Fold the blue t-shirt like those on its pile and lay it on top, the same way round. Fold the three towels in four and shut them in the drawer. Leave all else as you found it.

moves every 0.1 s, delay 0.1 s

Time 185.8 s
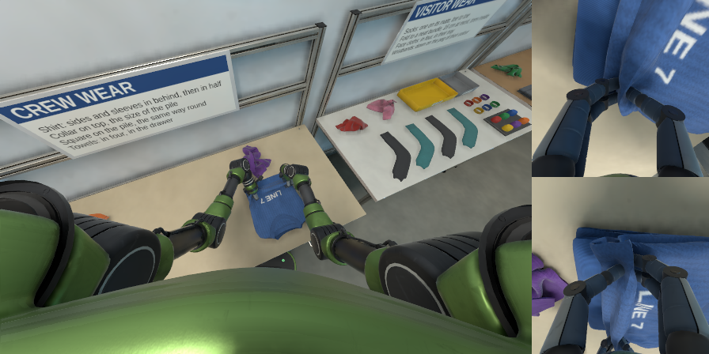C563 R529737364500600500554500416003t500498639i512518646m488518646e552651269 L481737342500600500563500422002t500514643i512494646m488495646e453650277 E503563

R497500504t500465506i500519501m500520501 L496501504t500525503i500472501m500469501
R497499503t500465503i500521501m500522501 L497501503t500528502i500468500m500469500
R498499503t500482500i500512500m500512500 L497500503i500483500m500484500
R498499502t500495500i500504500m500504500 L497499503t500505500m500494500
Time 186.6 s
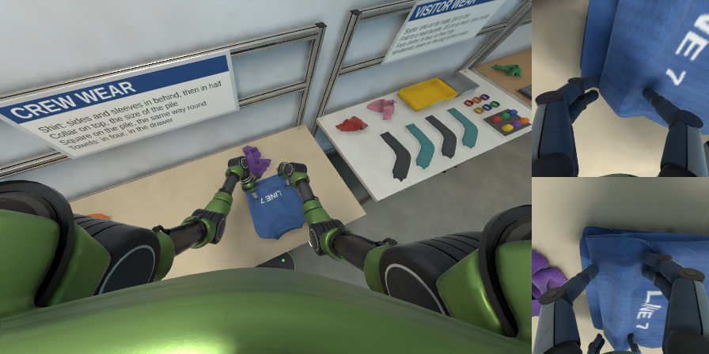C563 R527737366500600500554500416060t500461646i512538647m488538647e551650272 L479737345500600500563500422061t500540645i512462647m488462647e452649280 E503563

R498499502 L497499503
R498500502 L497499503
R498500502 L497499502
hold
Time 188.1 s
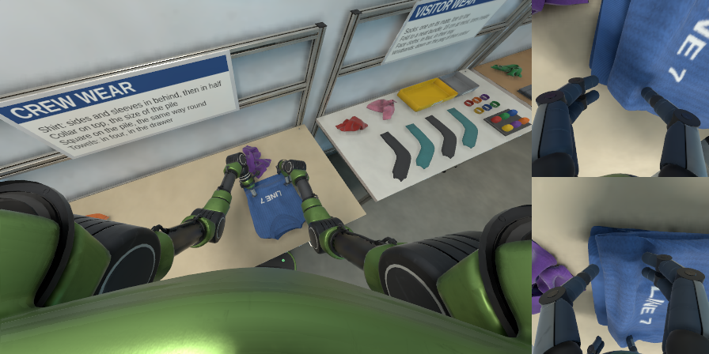C563 R526734368500600500554500416059t500461645i512538647m488538647e551650273 L477732348500600500563500422059t500539646i512462647m488462647e452649280 E503563

R499481502 L499484502507500504500
R498482504 L499486502508500504500
R498484504 L499488502508500503500
R498486504 L499490502507500503500
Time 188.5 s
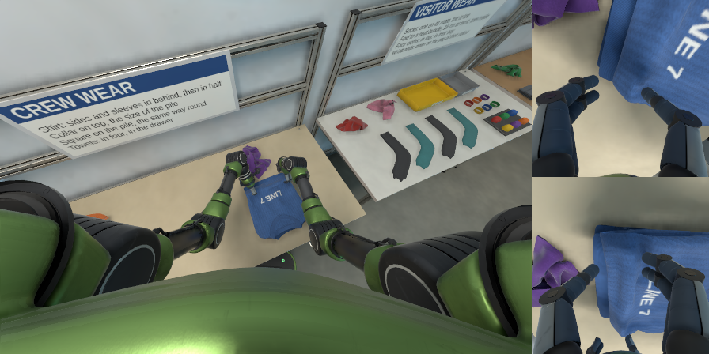C563 R526728369500600500554500416059t500461645i512538647m488538647e551650272 L477727349497600507563507422059t500538645i512462647m488462647e452651276 E503563

hold
R499495501
hold
hold
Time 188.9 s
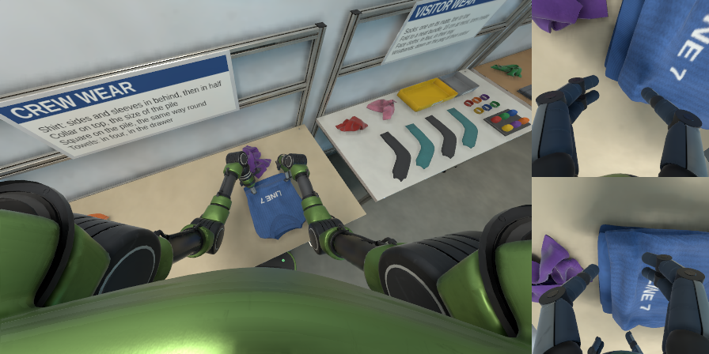C563 R525725370500600500554500416059t500461645i512538647m488538647e551650272 L477725350494599513562513423059t500538645i512462647m488462647e451652273 E503563

hold
R500500499t500504500i500496500m500496500 L500500498t500496500i500504500m500504500
R500502499t500512500i500488500m500488500 L501501497499500499500t500488500i500512500m500512500
R500503499t500512500i500488500m500488500 L502502497t500488500i500512500m500512500
R500504499t500512500i500488500m500488500 L503503496t500488500i500512500m500512500
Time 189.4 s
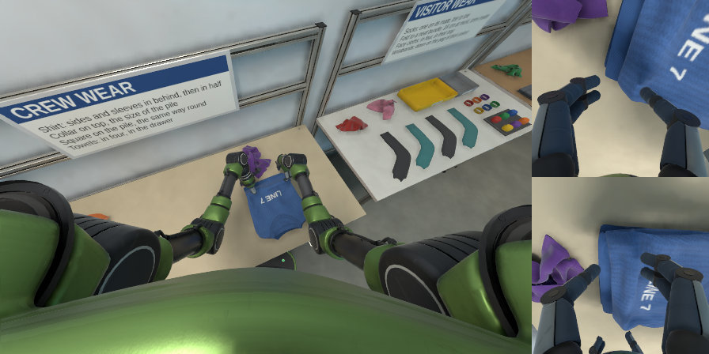C563 R525725371500600500554500416051t500465646i512534647m488534647e551650273 L477725350494599512562513423051t500534645i512466647m488466647e451652273 E503563

R500505499t500512500i500487500m500487500 L504504496499500499500t500488500i500513500m500512500
R500505499t500512500i500487500m500487500 L504504496498500499500t500488500i500513500m500512500
R500506499t500507500i500495500m500494500 L504505496i500508500
R500506499t500510496i500492497m500492497 L503505497498500499500t500491497i500508497m500508497
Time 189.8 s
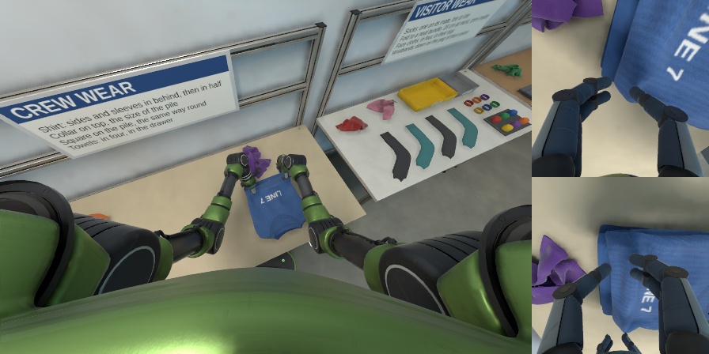C563 R525727371500600500554500416021t500480646i512518647m488519647e551650273 L478726348495599511562511423021t500519645i512482647m488481647e452652273 E503563

R500506499t500503500i500496500m500496500 L502506497498500499500t500498500i500504500m500503500
R500505499t500508497i500493498m500493498 L501506498498500499500t500493497i500507498m500506498
R500506498t500517492i500486494m500486494 L501507499498500499500t500483492i500514494m500513495
R500506498t500501500i500498500m500498500 L500507499498500499500t500499500i500502500m500501500
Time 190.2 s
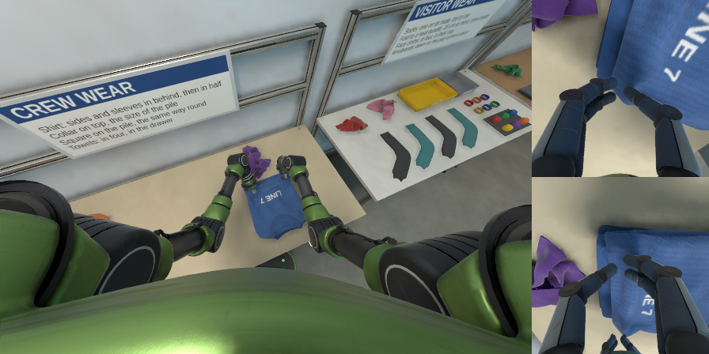C563 R525729371500600500554500416007t500488644i512512646m488512646e551650274 L479728348496600508563509422007t500512644i512489646m488488646e452651274 E503563

R500505499t500507497i500493498m500493498 L500506499498500499500t500494498i500506498m500506498
R500504499t500490505i500507503m500507503 L500506498t500509505i500494503m500494503
R501504499t500493504i500505502m500505502 L500505498498500500500m500496502
R501504498 L500505498
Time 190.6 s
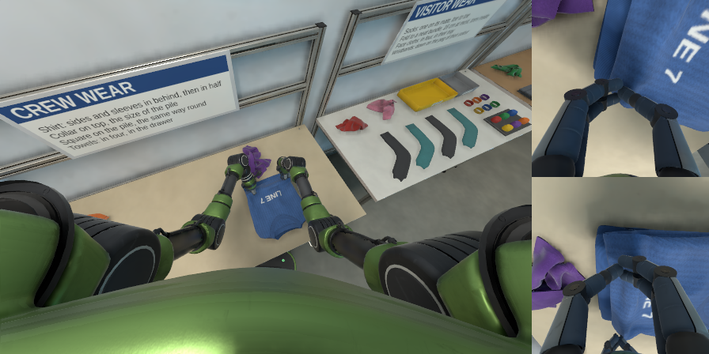C563 R525731370500600500554500416000t500495642i512506644m488506644e551650274 L479731348497600506563506422000t500506642i512494644m488493644e452651276 E503563

Lm500498501
hold
hold
hold
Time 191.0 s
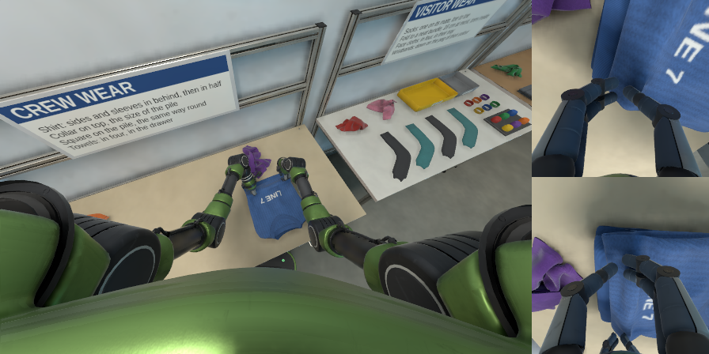C563 R525732370500600500554500416006t500488646i512511646m488511646e551650274 L479732347497600505563505422006t500513645i512489646m488489646e452650277 E503563

R500502499 L500502500
R500505499 L500505500
R499508500 L500508500
R500510500 L500510499
R500510500 L500510499
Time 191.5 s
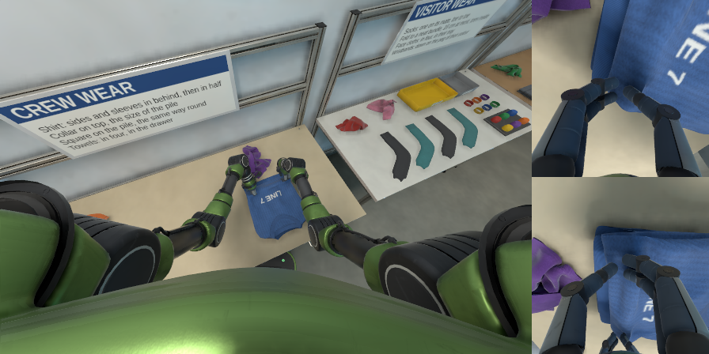C563 R525734370500600500554500416006t500488646i512511646m488511646e550649275 L479733348497600505563505422006t500513645i512489646m488489646e452650278 E503563

R500509499 L500509499
L500506499
hold
R500500499
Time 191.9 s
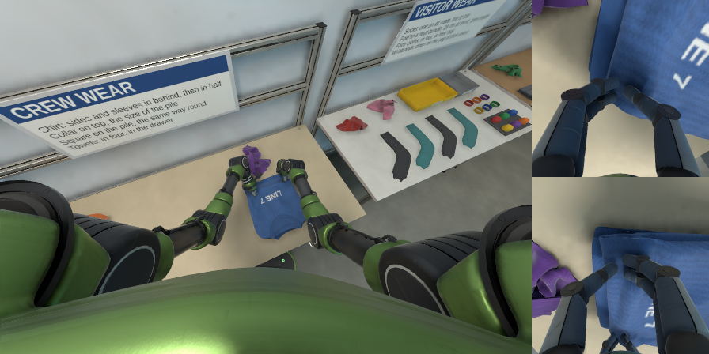C563 R525737370500600500554500416006t500488646i512511646m488511646e550649276 L479737348497600505563505422006t500513645i512489646m488489646e453650279 E503563

R500500499
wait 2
R499499501 L499500501
R499499502 L498500503
R498499503 L498500505
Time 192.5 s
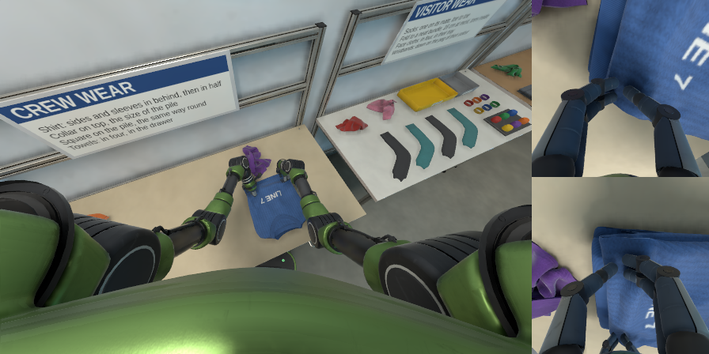C563 R525737371500600500554500416006t500488646i512511646m488511646e550649277 L479737348497600505563505422006t500513645i512489646m488489646e453650279 E503563

R498500504 L497499506
R497500505 L497499507
R497500505 L496500507
R497499505 L496500507t500499500
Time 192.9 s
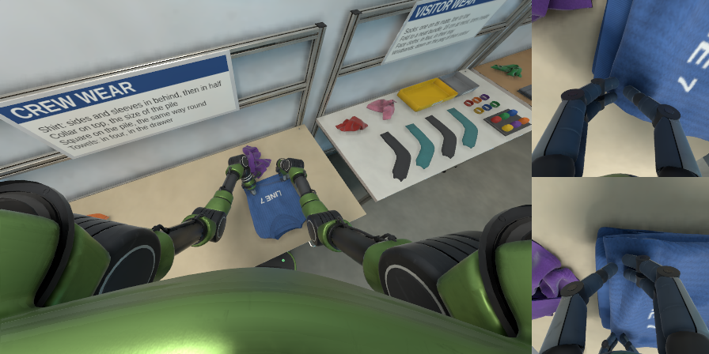C563 R524737372500600500554500416006t500488646i512511646m488511646e549648279 L478737350497600505563505422006t500513645i512489646m488489646e453649282 E503563

R497499505 L496499507
R498499504 L497499506t500499500
R498500503 L498499505t500501500
Lt500501500
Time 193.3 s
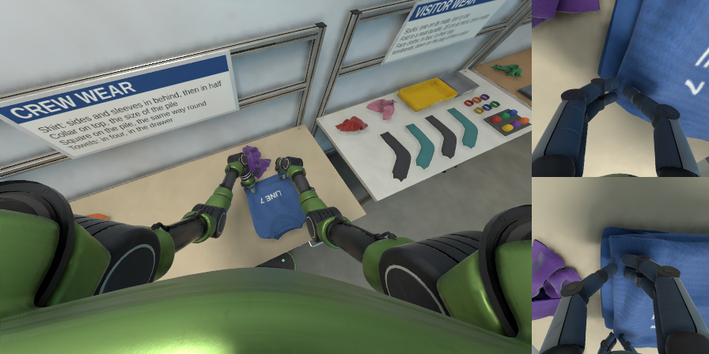C563 R523737374500600500554500416006t500488646i512511646m488511646e549647281 L476737352497600505563505422006t500512646i512489646m488489646e453648284 E503563

hold
hold
Lt500499500
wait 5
R500496499t500494500i500506501m500506501 L500497499501499500500t500505499i500494500m500494500
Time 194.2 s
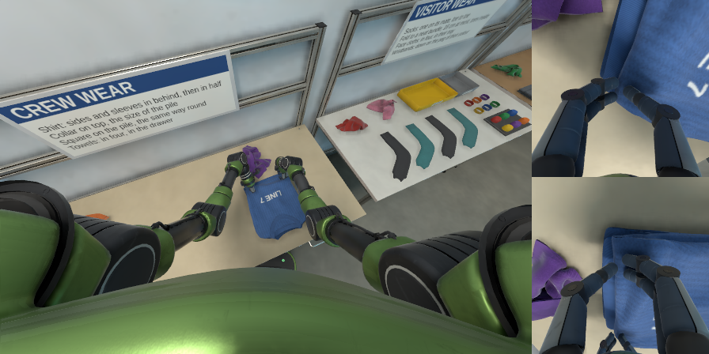C563 R523737375500600500554500416006t500488646i512511646m488511646e549646282 L476737353497600505563505422006t500513646i512489646m488489646e453647285 E503563

R500493499t500485500i500515501m500515501 L500494499502499500500t500516499i500485500m500486500
R500490499t500484500i500516500m500516500 L500491498503498501500t500521499i500483500m500484500
R500489499i500512500m500512500 L500489498503498501500t500513500
R500488499 L500488498504498501500t500504500m500493500
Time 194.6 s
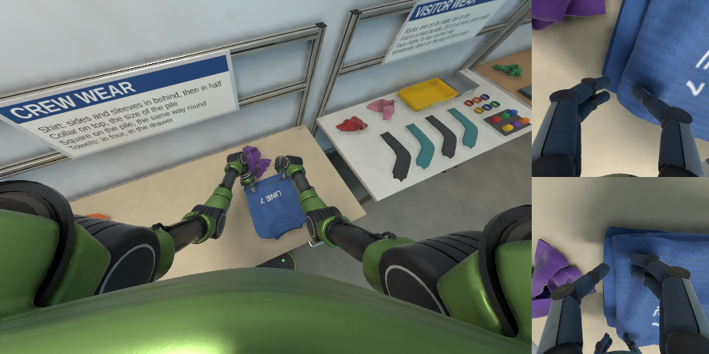C563 R523735375500600500554500416033t500474646i512524647m488524647e549647281 L476735353497600507564507423036t500529645i512475646m488476646e453648283 E503563

R500486499 L500486499504497501500i500498500
R500485499 L500485498504497501500
R501484499500499500500 L500484498504495501500
R503482500500498500500 L498483496505491501500
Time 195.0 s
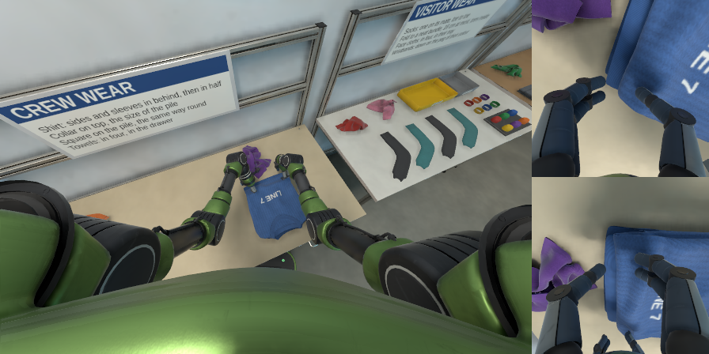C563 R523731375500600500554500416040t500471646i512528647m488528647e549647280 L476731353495599511566511426041t500530645i512472646m488472646e452650279 E503563

R506481501500497500500 L495481493505487500500
R510479501500496500500 L491479489506484499500
R515477501500496500500 L487478485506482499500
R519476502500496500500 L484477480506481498500
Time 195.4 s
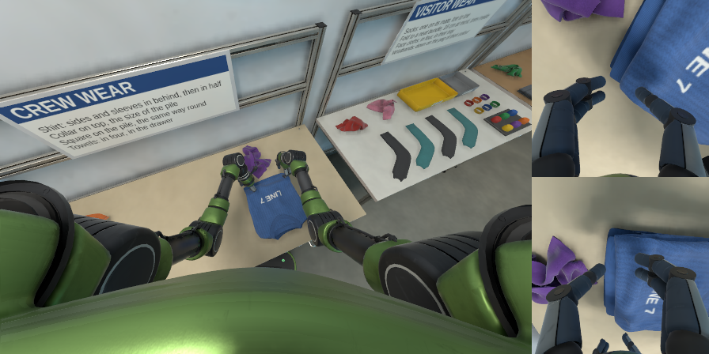C563 R525725375500600500557500418040t500471646i512528647m488528647e550648278 L474725351493598516576516437041t500530645i512472646m488471646e450652271 E503563

R522476503500496500500 L482477478506481498500
R524478503500496500500 L479478476506481498500
R525479503500496500500 L478479477506481499500
R525482503500496500500 L478481478503480498500
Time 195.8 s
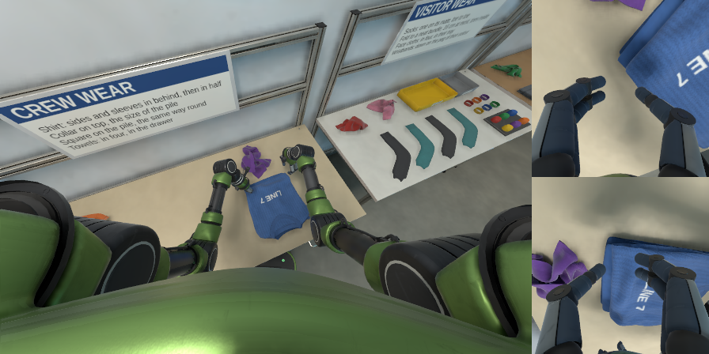C563 R532717377500600500561500421040t500471646i512528647m488528647e552649277 L468717345491597521588517456041t500530645i512472646m488471646e447655257 E503563

R524483503500496500500 L478483479501479497500
R524485502500496500500 L477485480498479495500
R524486502 L476487480497479495500
R524487501500497500500 L475488481497479495500
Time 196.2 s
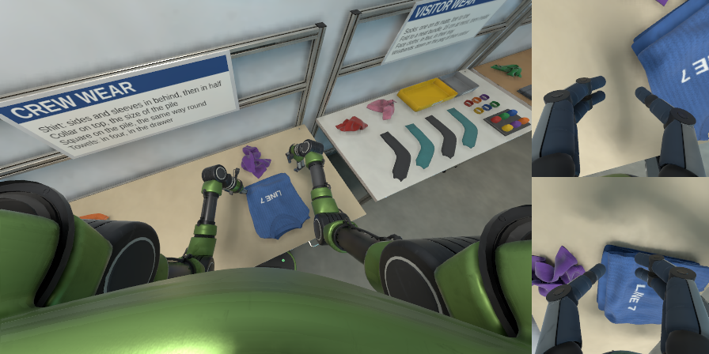C563 R540712378500600500564500423040t500471646i512528647m488528647e555648278 L460712338491598520597514478041t500530645i512472646m488471646e446655245 E503563

R523488500500497500500 L475489480497480495500
R524489500500497500500 L475489481497481495500
R523491500 L475490481496482495500
R522492500500498499500 L476492482497483496500
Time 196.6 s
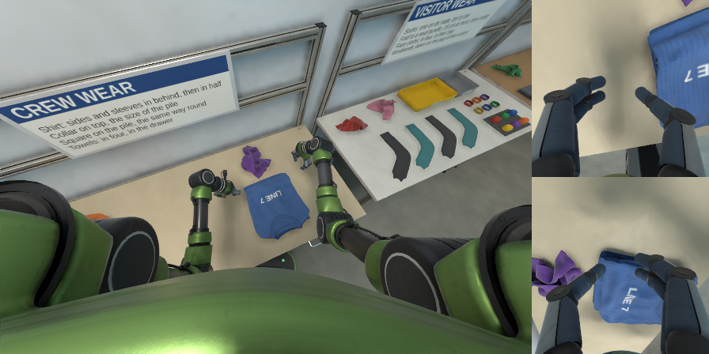C563 R548708378500600500567501426040t500471646i512528647m488528647e557648279 L452708332493599514600507501041t500530645i512472646m488471646e447654238 E503563

R521493500500498499500 L477493483497484496500
R520494499 L478494485497486497500
R518494499500498500500 L480495486497487497500
R513496499 L486497490498491498500
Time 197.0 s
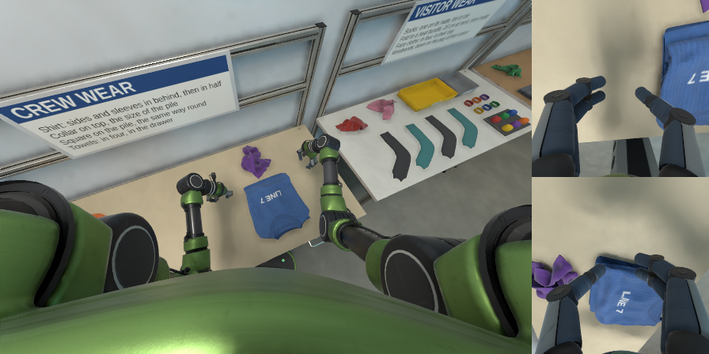C563 R555706379500600500568500427040t500471646i512528647m488528647e559648279 L445706327496599509598503518041t500530645i512472646m488471646e450654234 E503563

hold
hold
hold
hold
R502502493 L504502494500504501500
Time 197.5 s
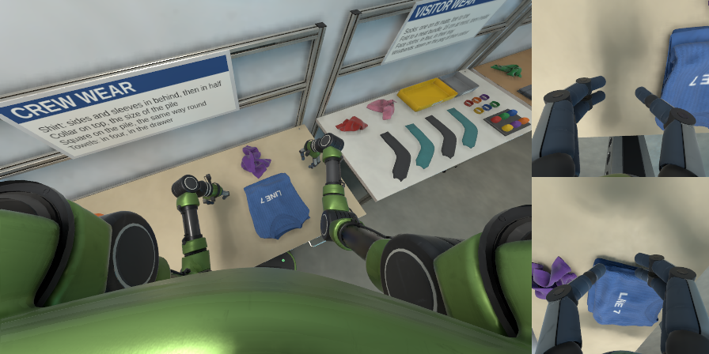C563 R558706379500600500569500428040t500471646i512528647m488528647e560648280 L442706325496600508597502524041t500530645i512472646m488471646e451654233 E503563

R505504487500501500500 L509504490501508501500
R507507480 L513507486501512501500
R508508477500502500500 L515508483501514502500
R508508476500502500500 L517509482500516502500
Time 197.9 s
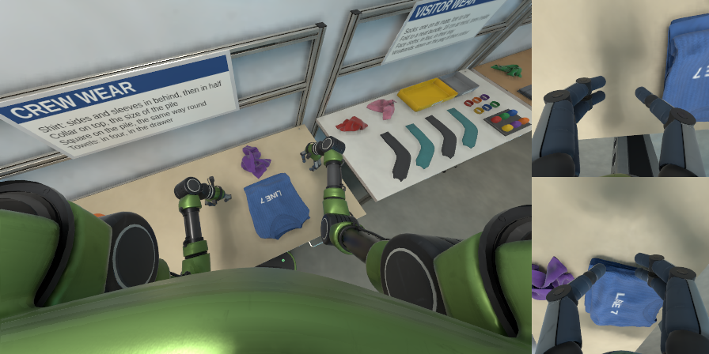C563 R559707375500600500569500427040t500471646i512528647m488528647e561649277 L445707322496600509599503515041t500530645i512472646m488471646e451653231 E503563

R508510475500502500500 L518510481500517502500
R509511474500503500500 L519511481500518502500
R509512473 L519512481500519502500
R509513472500503500500 L520512479500520503500
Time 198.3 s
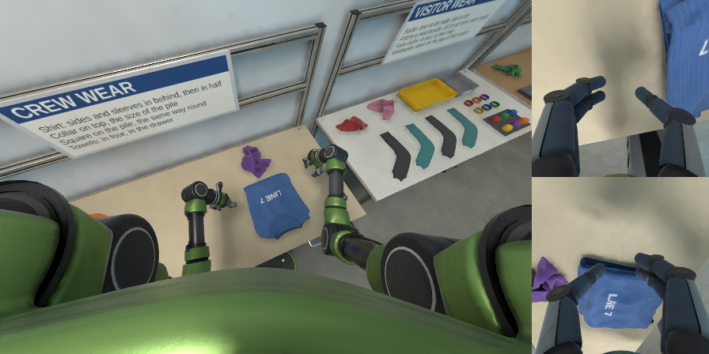C563 R562711367500600500566500425040t500471646i512528647m488528647e560651269 L451711316495599510600505496041t500530645i512472646m488471646e450652227 E503563

R509513471500503500500 L520513479501520503500
R508514471500503500500 L520514478501521503500
R508514470500503500500 L520515478500521502500
R508516470500503500500 L521516479499521501500
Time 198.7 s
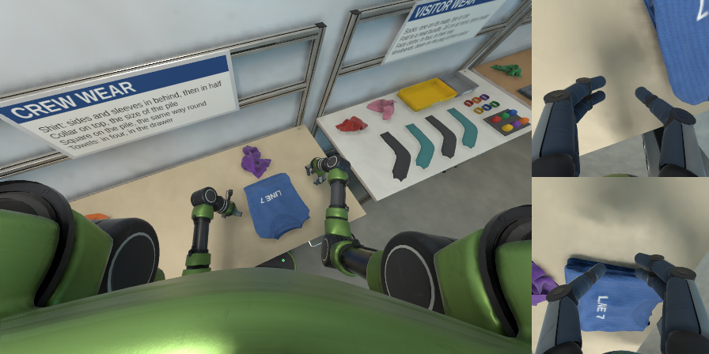C563 R565716358500600500564500423040t500471646i512528647m488528647e560653261 L457715310494599512596509473041t500530645i512472646m488471646e448651222 E503563

R508516470500503500500 L521516478498520500500
R508517469500503500500 L521517477497519500500
R508518468500503500500 L521518476496519500500
R508518467500503500500 L521518476495518499500
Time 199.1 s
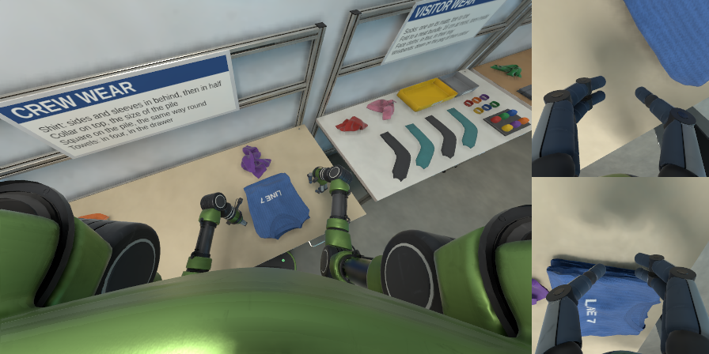C563 R568721348500600500561500421040t500471646i512528647m488528647e558655252 L464721303496599511587509451041t500530645i512472646m488471646e444650220 E503563

R507519468500503499500 L521519476495518499500
R505518471500503499500 L520519479495518499500
R504518473500503500500 L518518481495517499500
R502518477500503500500 L516518484495517499500
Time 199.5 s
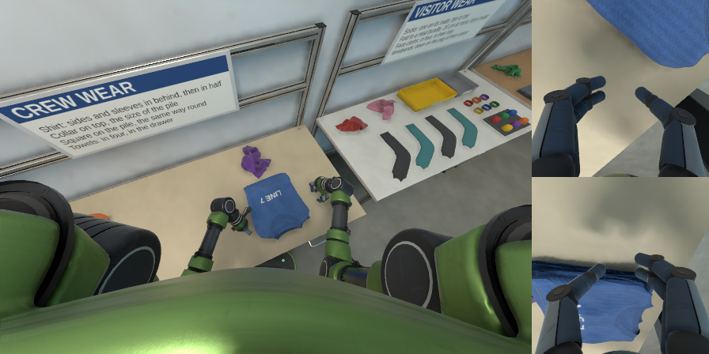C563 R570727338500600500559500419040t500471646i512528647m488528647e556655244 L471727296498600506575506434041t500530645i512472646m488471646e440651222 E503563

R501518481 L514517488495516499500
R499517486500502500500 L512517492496513499500
R498516489 L510516495497510499500
R497515492 L508515497498507499500
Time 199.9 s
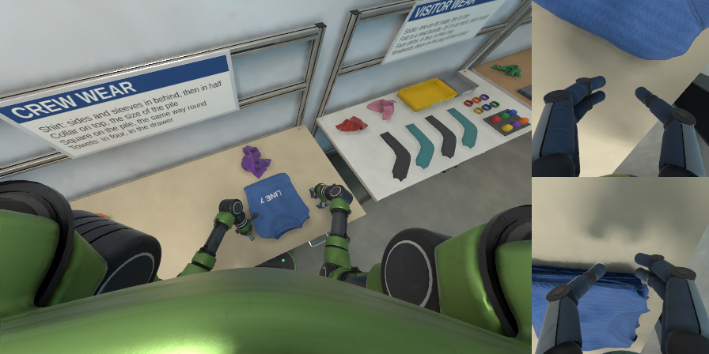C563 R570733332500600500556500417040t500471646i512528647m488528647e555655239 L476733292499600501562501422041t500530645i512472646m488471646e439652226 E503563

R496514494 L507513499499505499500
R496513495 L506513499500504500500
R496512496 L506512499
R496511496 L505511500500502500500
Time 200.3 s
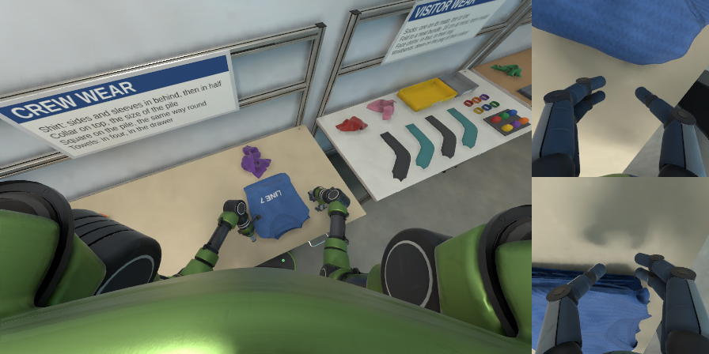C563 R569738331500600500556500417040t500471646i512528647m488528647e555655238 L478738291500600500557500418041t500530645i512472646m488471646e439653230 E503563

R496509497 L504510500500502500500
R497506498
hold
hold
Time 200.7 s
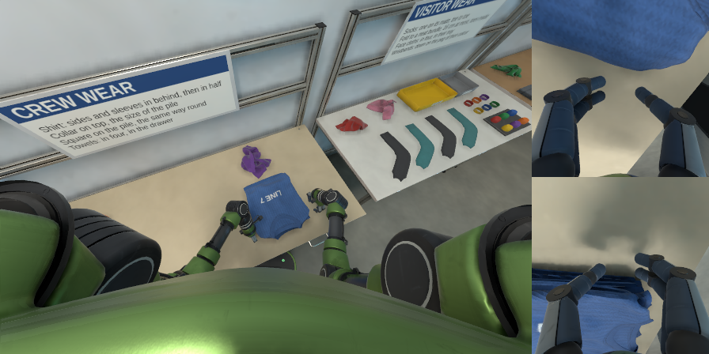C563 R568741330500600500556500417040t500471646i512528647m488528647e555655238 L480741291499600500556500417041t500530645i512472646m488471646e439653232 E503563

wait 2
R498499498 L502500500
R497499498 L504500501
R495500497 L506500502
R494500497 L507500502
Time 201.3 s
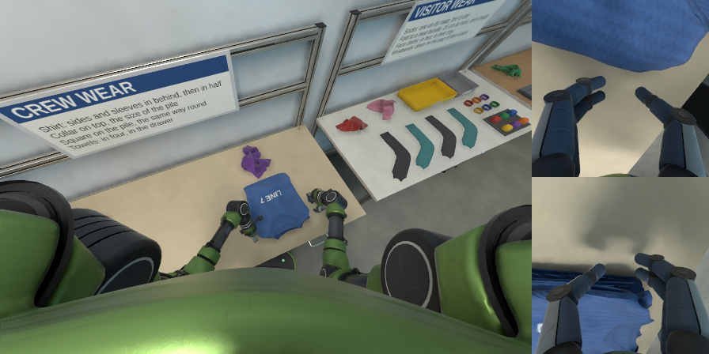C563 R567741330500600500556500417040t500471646i512528647m488528647e555655238 L480741292499600500556500417041t500530645i512472646m488471646e439653233 E503563

R493500496 L507499502
R492499496 L508499503
R492499495 L508499503
R492499495 L509500503
